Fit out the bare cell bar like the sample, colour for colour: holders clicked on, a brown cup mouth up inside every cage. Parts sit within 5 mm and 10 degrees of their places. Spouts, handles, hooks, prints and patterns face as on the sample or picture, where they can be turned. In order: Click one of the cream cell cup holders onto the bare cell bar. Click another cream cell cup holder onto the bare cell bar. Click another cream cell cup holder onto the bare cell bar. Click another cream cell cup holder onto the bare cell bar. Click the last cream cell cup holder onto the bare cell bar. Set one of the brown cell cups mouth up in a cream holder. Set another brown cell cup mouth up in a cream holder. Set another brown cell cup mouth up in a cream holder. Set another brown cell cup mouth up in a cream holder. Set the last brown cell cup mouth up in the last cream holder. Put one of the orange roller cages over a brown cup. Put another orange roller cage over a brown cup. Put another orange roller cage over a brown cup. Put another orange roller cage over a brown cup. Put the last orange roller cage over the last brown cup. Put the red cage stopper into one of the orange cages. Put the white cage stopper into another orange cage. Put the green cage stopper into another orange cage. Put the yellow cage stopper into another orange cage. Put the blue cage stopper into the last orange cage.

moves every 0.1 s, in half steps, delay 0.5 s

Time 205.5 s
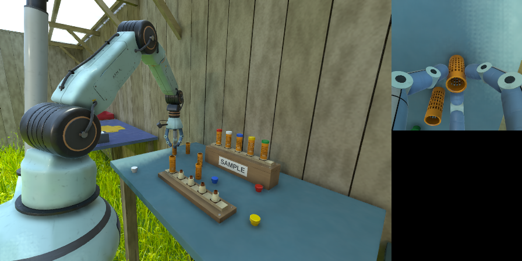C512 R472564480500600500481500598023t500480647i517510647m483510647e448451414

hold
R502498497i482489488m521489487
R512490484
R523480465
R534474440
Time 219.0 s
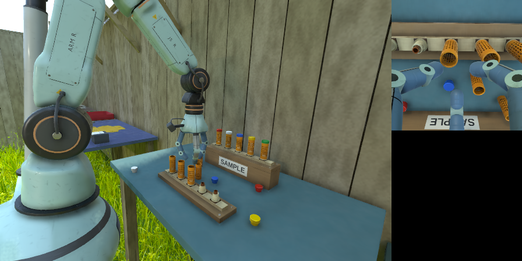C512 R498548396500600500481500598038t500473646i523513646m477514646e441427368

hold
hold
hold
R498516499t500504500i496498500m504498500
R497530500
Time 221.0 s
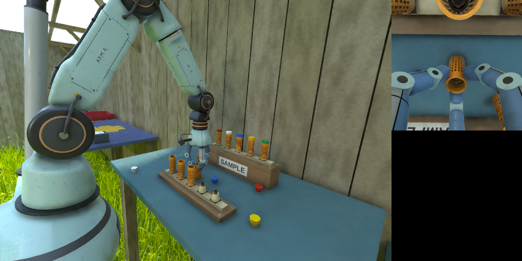C512 R503564413500600500482500598018t500482646i515509646m485508646e457436382

R519460437
R516464427
R508468422
R501472417
R493480421
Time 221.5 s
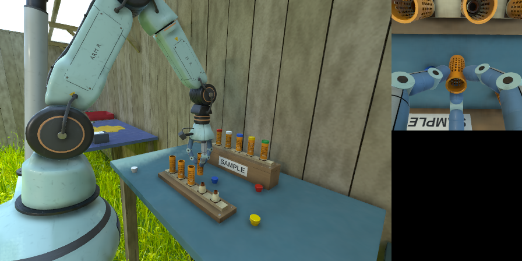C512 R505557408500600500481500598018t500482646i514509646m485508646e454433378

R490490433
R488502452
R491510471
hold
R500504497
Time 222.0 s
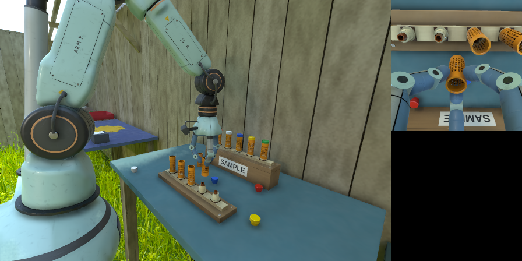C512 R508548387500600501481499598018t500482646i514509646m485508646e446428368

R500502500
hold
hold
R500508500
R499518502
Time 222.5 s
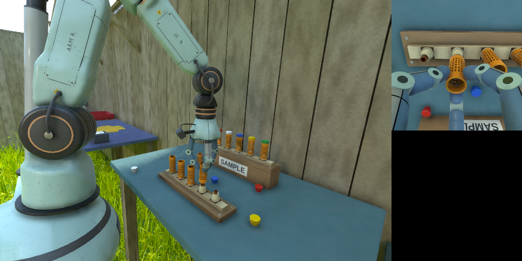C512 R506548378500600500481500598018t500482646i514509646m485508646e443427365

R499518502
R500514500
R500514500
R499514502i483489490
R499518502
R500520500
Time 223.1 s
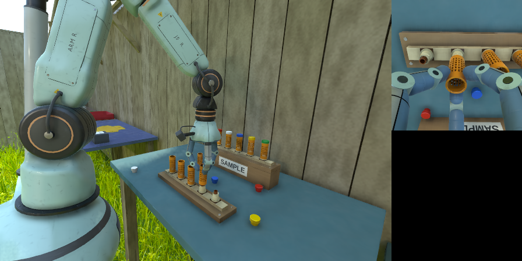C512 R505551378500600500481500598018t500482646i514509646m485508646e445428366

R500520500
R498520499
R498520499
R500518500
hold
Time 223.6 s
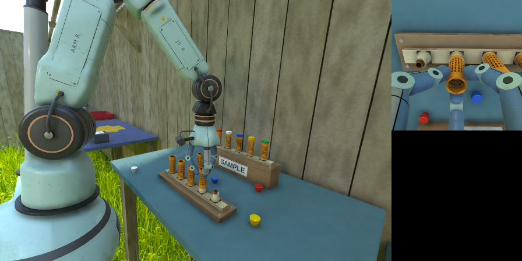C512 R505554378501600500481500598018t500483646i515508645m486508646e447428366

R500514500t500514493i482489489
hold
hold
R500508500t500507497i490494496m510495496
R500502500t500500501i500500501m501500500
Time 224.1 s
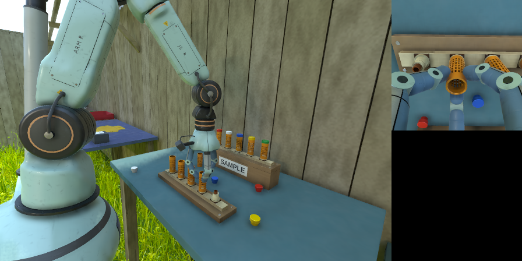C512 R505557378501600500481500598017t500483645i515508645m486508645e450429367

R500502500t500498500i502501500m498501500
R500500500t500496500i503502500m497502500
R500480500t500493500i506504500m493504500
R499458502t500492500i507504500m492505500
R500446507500504500500t500495501i505503501m494503501
R500446520499510502500
R502460541499516502500
R501478563500522500500
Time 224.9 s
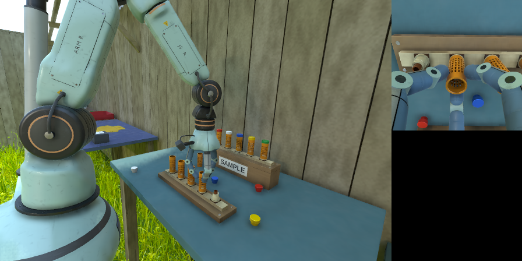C512 R505557378500600500481500598023t500480646i517510646m484509646e449429367

R503494581500526500500
R501506593500528500500
R501516597503528500500
R501520597503530500500
R501522597501530498500
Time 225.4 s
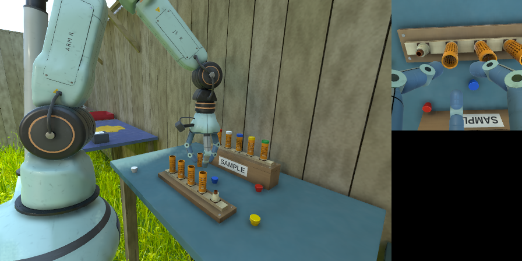C512 R505544383500600499489501599038t500473647i523514647m476513647e441427365

R501522597501530498500
R501524597503530500500
R500526594503530500500
R502530588502528501500
R502530578502526501500
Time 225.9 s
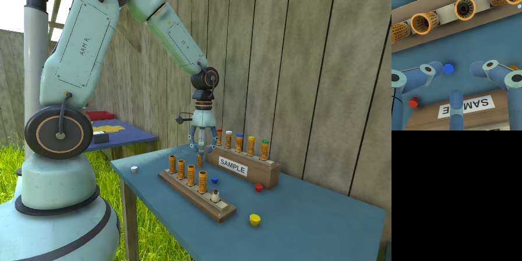C512 R505546408500600499515501599038t500473647i523514647m476513647e447430373

R500530557503520500500
R500526534501512498500
R499514514501506498500
hold
hold
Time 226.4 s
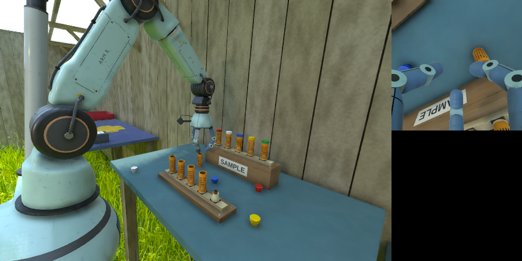C512 R505552434500600499542501591038t500473647i523514647m476513647e456437387

hold
hold
R500516500t500506500i496497500m505498500
R499530502
R499530502t500506500i495497500m505498500
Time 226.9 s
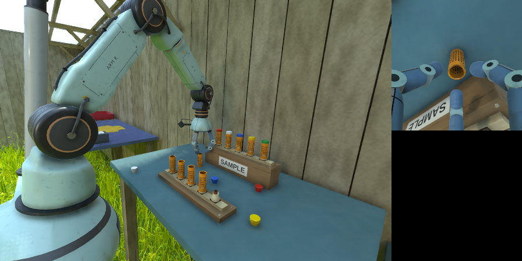C512 R505558443500600500552500585038t500473647i523514647m476513647e459442394

R500524500t500506500i495498500m505497500
R498514499t500506500i495498500m504497500
Rt500506500i495497500m504497500
R500500500t500501500i499499500m501499500
Rt500506497i492495496m509495496
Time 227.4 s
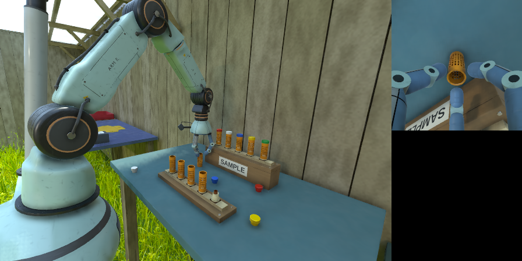C512 R505561443500600500552500586030t500478647i520511647m480512647e460443395

Rt500512493i484491490m516491490
Rt500517491i479488487m521488487
Ri480489488
Rt500515492
R502498497
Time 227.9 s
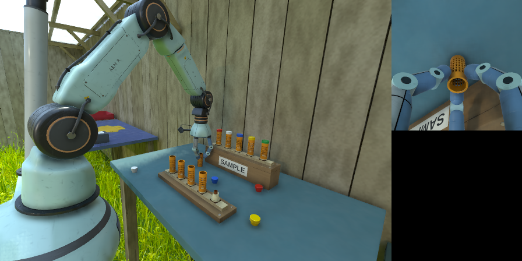C512 R505564443500600500552500586021t500483648i517510647m483510647e461444396

R511488481500494500500m519488488
R522478459500486500500
R534472433500480500500
R539472412499474502500
R539472402499472502500
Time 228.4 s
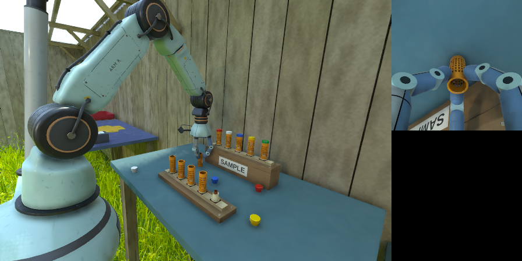C512 R505564443500600500552500586018t500484646i515509646m485509646e461444396

R533474400500472500500
R526476397500472500500
R520476395497472500500
R512476395497472500500
R505478395500472500500
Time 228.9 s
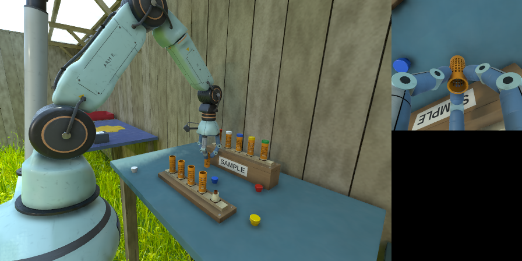C512 R513558426500600500536500593018t500484646i515509646m485509646e461440388

R498480394500472500500
R492482395497474500500
R484486399497474500500
R481492407497476500500
R484502431497480500500
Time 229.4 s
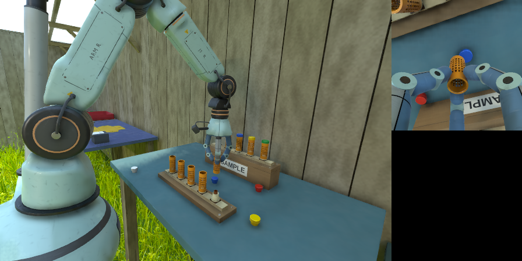C512 R519551398500600501510499600018t500484646i515509646m485509646e458434375

R487510456498486499500
R494508481
R499502494499498502500
R500500500
hold
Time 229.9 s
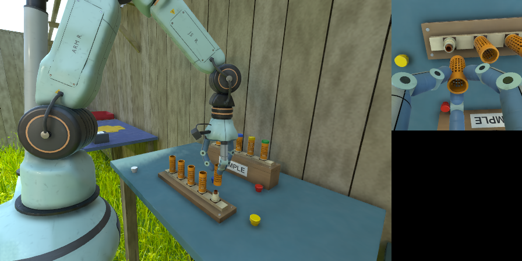C512 R516547370500600501486500599018t500484646i515509646m485509646e450429365

R500502500
R499508502
R499516502
R500516500
R500514500
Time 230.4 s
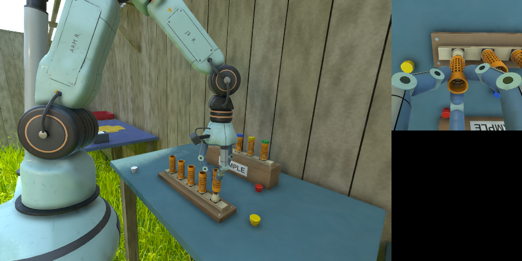C512 R515549367500600500481500598018t500484646i515509646m485509646e450429364

R500514500
R500514500
R500516500
R500518500
R500520500
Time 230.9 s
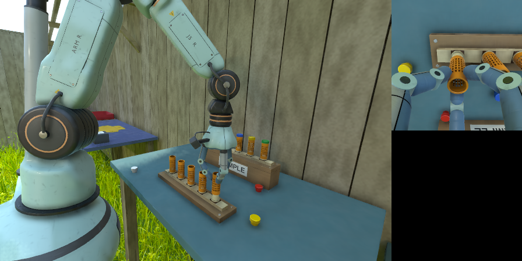C512 R515552367500600500481500598018t500484646i515509646m485509646e452430364

R500520500
R499518502
R497518500
Rm518489490
R500514500
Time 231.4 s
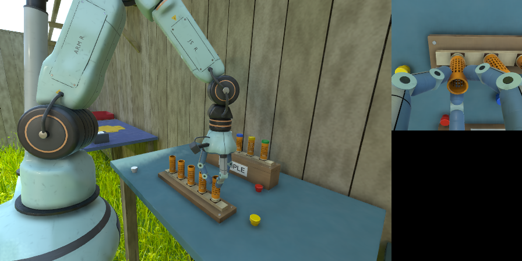C512 R515555367500600500481500598018t500484646i515509646m485509646e454430364

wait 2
R500508500t500508496i490494495m510494495
R500502500t500499500i499500500m501500500
R500502500t500498500i502501500m498501500
R500500500t500496500i503502500m497502500
R502482501500504500500t500490500i507504500m492504500
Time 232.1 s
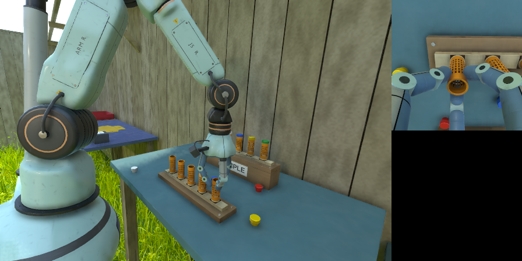C512 R515557367500600500481500598017t500484646i515509646m485509645e456431364

R508460503500510500500t500490500i508505500m491505500
R521450513500518500500t500493501i505503501m494503501
R535452520500526500500m498501501
R549466528500532500500
R558484535500534500500
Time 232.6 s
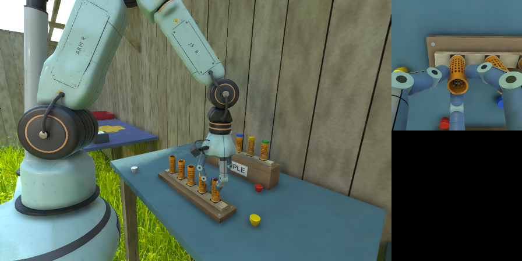C512 R515556367500600500482500598024t500481646i518510646m482511646e455431364

R563500539500536500500
R566510538500536500500
R566518538500534497500
R562522538500534497500
R562524538501534498500
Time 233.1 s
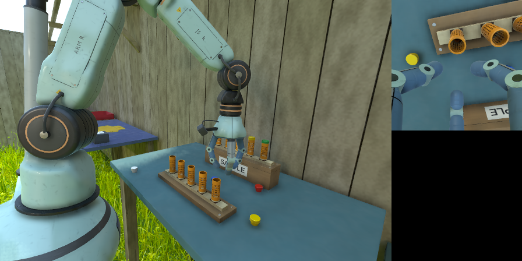C512 R523545372500600500504500600040t500472647i524514647m476514647e453430365

R562526538501534498500
R560530537500534500500
R555532533500534500500
R541532525501528498500
R525528516501518498500
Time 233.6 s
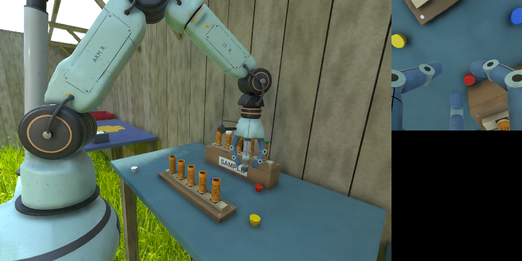C512 R541548383500600499537501593040t500472647i524514647m476514647e468438370

R512516507501510498500
hold
hold
hold
hold
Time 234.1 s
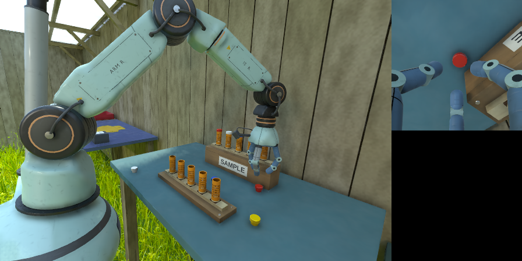C512 R555556391499600500562501578040t500472647i524514647m476514647e482450375

hold
R500522500
R500544500
R500546500
R500538500
R499522502
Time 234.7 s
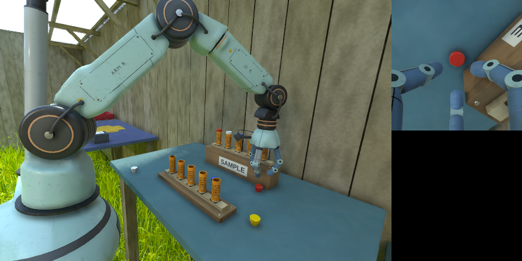C512 R556558392500600500565500576040t500472647i524514647m476514647e484452375

hold
R500500500
hold
R500502500t500506500i495497500m504497500
R500514500
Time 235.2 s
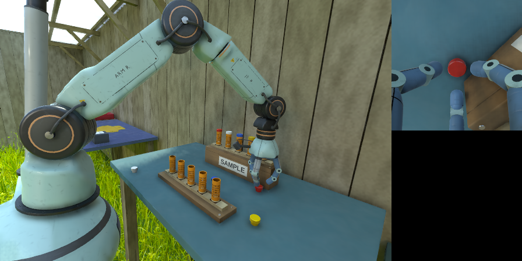C512 R556567392499600500565500576040t500472647i524514647m476514647e487456376

R498524499t500506500i495497500m505497500
R498522499t500506500i495497500m505497500
R500514500t500505500i495497500m505498500
R500506500t500506500i495497500m505497500
R500502500t500503499i495497498m504498498
Rt500510495i487493493m513492493
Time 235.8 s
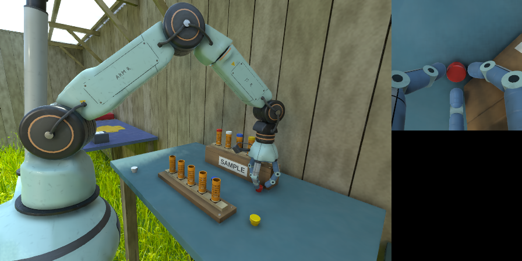C512 R556570392500600500565500576031t500477647i520512647m479512647e488457376

Rt500515491i480488487m520488487
Rt500517491i478487486m522487487
Ri479488487
hold
Rm521487487
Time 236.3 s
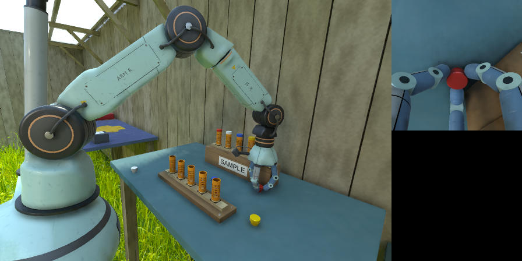C512 R556572392500600500565500576023t500481647i517510648m482510647e489458377

R500496500
R500476500
R498454499500498500500
R490440497500494500500
R472436497500486500500
R445440494500478500500
R420450494500474500500
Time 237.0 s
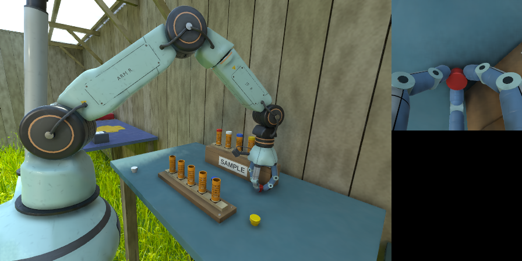C512 R556572392500600500565500576020t500482646i516509646m483510646e489458377

R406462496499472502500
R401472500499470502500
R399478506499470502500
R397480512499470502500
R397480519500470503500
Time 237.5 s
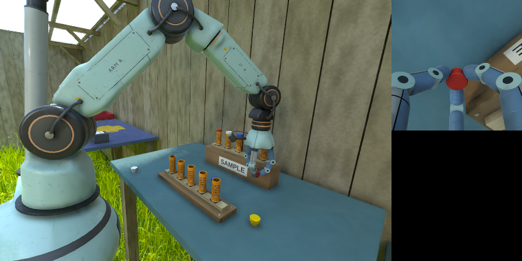C512 R549557391500600500557500582020t500482646i516509646m483510646e479447374

R401480524500470503500
R402482530500470503500
R405486535499470502500
R405488542500470500500
R409492547502470501500
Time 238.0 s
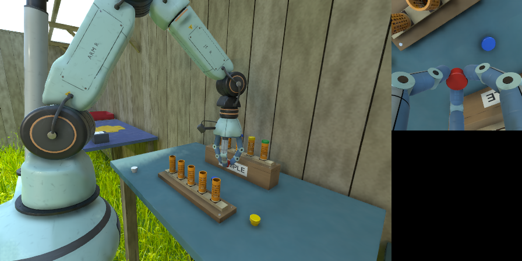C512 R522549392501600500532500595020t500482646i516509646m483510646e457433371

R416498550500472503500
R426506550500476503500
R446516537500480503500
R468520524500486503500i479489487m520486487
R486514512
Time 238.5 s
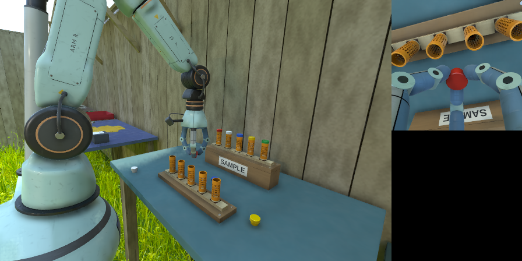C512 R495545400501600499503500600020t500482646i516509646m483510646e438426367

R496506505502498501500
hold
hold
R501504498
R500508497
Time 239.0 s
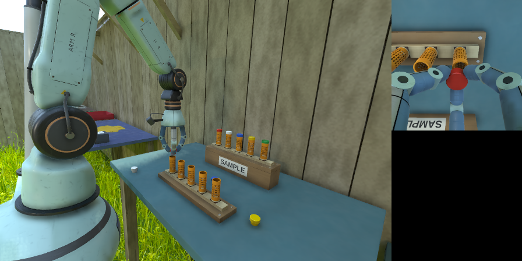C512 R478547411500600499482501598020t500482646i515509646m483510646e434425366

R498510499
R500512500
R500512500
R500512500
R498514499
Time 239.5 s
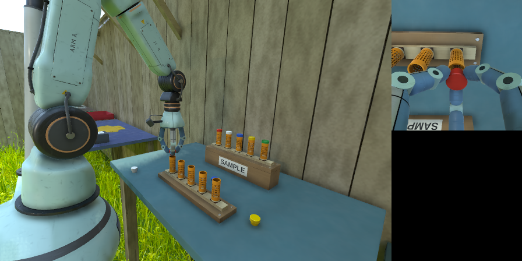C512 R477548411500600500481500598020t500482646i515509646m483509646e434425367

R498516499i481488488m521487487
R500516500
R500516500
hold
Ri480488488m521489488
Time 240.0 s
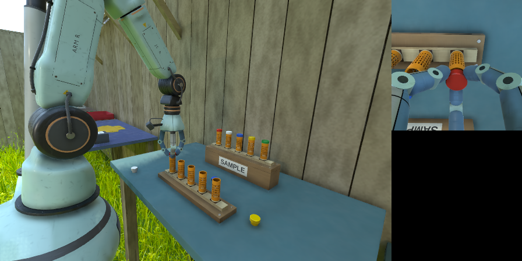C512 R477551411500600500481500598020t500482646i515509646m483509646e436426368

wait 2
R500508500t500508496i490494495m511494495
R500502500t500499500i500499500m500499500
R500502500t500498500i502501500m498501500
R499500502t500496500i503502500m497502500
R496484502t500492500i507504500m494504500
R489470505t500491500i508504500m493505500
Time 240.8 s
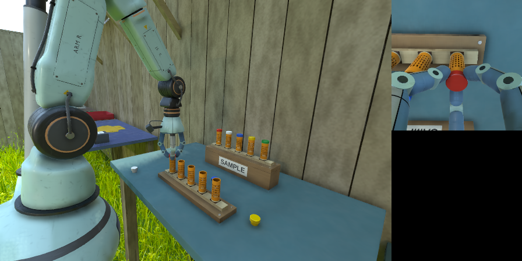C512 R477553411500600500482500598020t500483646i515509646m483509646e437426369

R474470508t500494501i506503501m496503501
R459482512
R443500517
R431516524m501500500
R422530525
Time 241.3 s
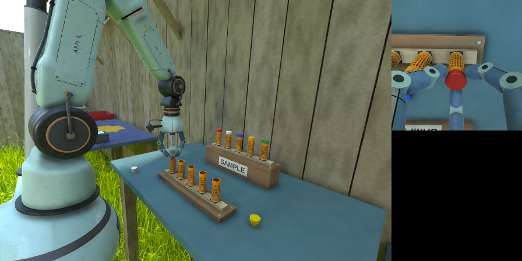C512 R477551411500600500481500598029t500477646i519511646m479511646e436426368

R418540527
R418546527
R421550527
R428550524502500501500
R436550520
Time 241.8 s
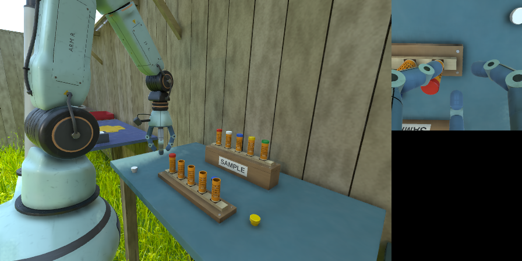C512 R464549415500600500481500598041t500471647i524514647m475514647e431425364

R455542514
R474534508
R489518502
hold
hold
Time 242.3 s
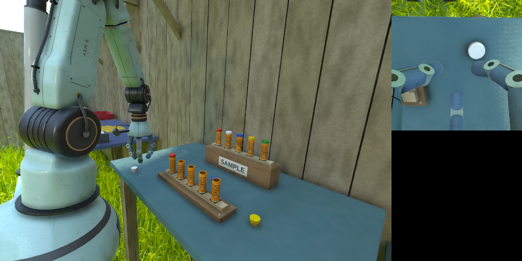C512 R442561422501600499482501598041t500471647i524514647m475514647e433427375

R500502500
Rt500506500i495497500m505497500
R502512501
R502524501t500506500i495497500
R502522501t500506500i495497500m505497500
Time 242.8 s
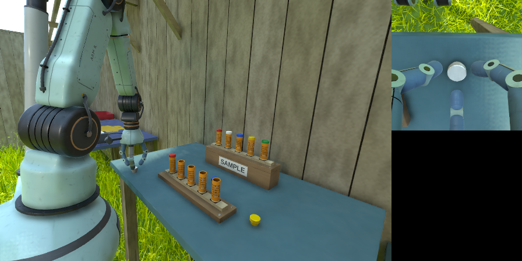C512 R435568424500600500482500598041t500471647i524514647m475514647e433429384

R502514501t500506500i495497500m505497500
R500508500t500506500i495497500m505497500
Rt500502499i498499499m501499499
Rt500507496i490494495m510494495
Rt500514493i483490490m518490490
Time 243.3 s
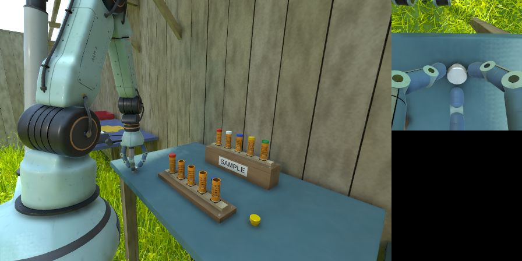C512 R436571424500600500482500598030t500477647i520512647m480512647e434431387

Rt500518491i478487486m522487486
hold
Ri479488487m521487487
hold
R501496498
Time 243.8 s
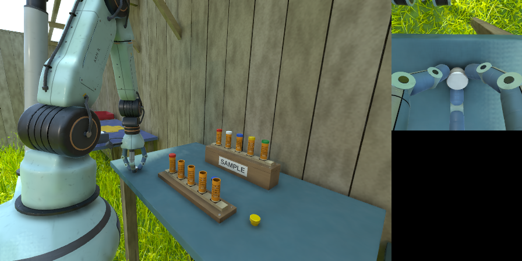C512 R436573425500600500482500598023t500481647i517510647m482510647e434432389

R505476496
R513456489
R529440477
R546432464
R559436457
